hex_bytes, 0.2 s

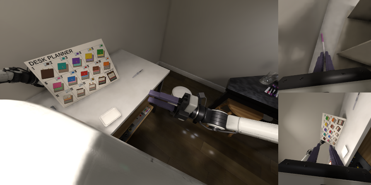R 55 345 250, -91 0 41, 0 100 0, 40. L -580 528 511, 22 80 56, 93 0 -36, 8. Base. Head 24 52. Camera 1345, 0 78 62, 100 0 0

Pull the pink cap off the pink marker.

800800800800800800AFF7F17FA7D5800800800FF1800800800800800
